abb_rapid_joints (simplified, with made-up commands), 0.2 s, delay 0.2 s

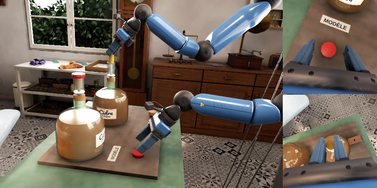R joints -14 42 82 -16 -87 -160, 757 -105 358, 63 -12 -77, -18 -98 0, 22. L joints -11 0 91 -16 -54 -154, 573 174 67, 64 11 -76, 17 -99 0, 71. Torso joints 785. Base. Camera 517 861 483, 9 -95 -31, -99 -11 5
T_ROB_R: MoveAbsJ [-14.3,41.8,81.9,-15.7,-86.6,-159.7], v10, fine, tool0;
T_ROB_R: g_MoveTo 22.0;
T_ROB_L: MoveAbsJ [-10.7,0.3,91.1,-16.2,-54.1,-154.5], v10, fine, tool0;
T_ROB_L: g_MoveTo 71.3;
Set_torso [785.3];
Set_base [0.0,0.0,0.0];

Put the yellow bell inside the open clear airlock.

T_ROB_R: MoveAbsJ [-14.4,39.9,80.7,-15.8,-83.6,-158.9], v60, fine, tool0;
T_ROB_R: g_MoveTo 19.0;
T_ROB_L: MoveAbsJ [-10.7,0.3,91.2,-16.2,-54.1,-154.5], v10, fine, tool0;
Set_base [0.1,0.0,0.0];
